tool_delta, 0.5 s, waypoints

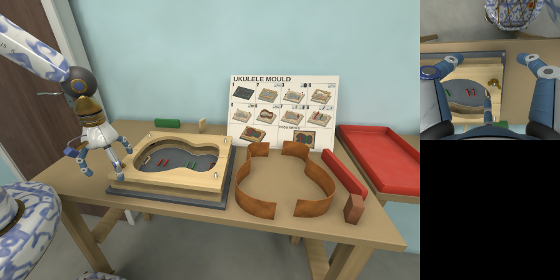R -310 359 464, 0 100 0, -72 0 70, 121, tips 0 -60 147, 52 30 147, -77 37 140. Base. Camera 463, -2 51 86, 100 4 0

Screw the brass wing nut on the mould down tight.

R481524496500500501484t500500500i500500500m524493506
